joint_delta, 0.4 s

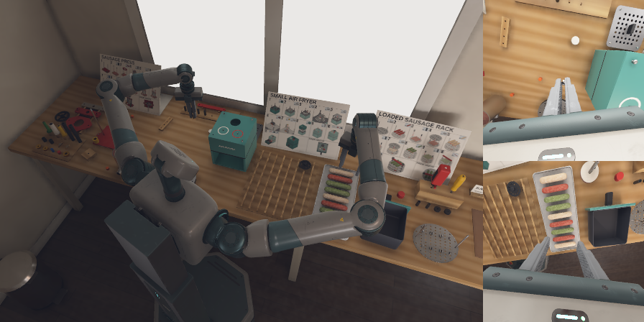R joints 111 53 -92 86 -78 105 -145, 624 -399 318, 0 0 -100, 0 -100 0, 62. L joints 118 64 -108 108 103 -93 79, 538 408 238, 0 1 -100, 58 -81 -1, 8. Torso joints 665. Base. Camera -294 -598 1446, 48 40 -78, 61 -79 -4

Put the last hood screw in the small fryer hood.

L519404527571560523647492
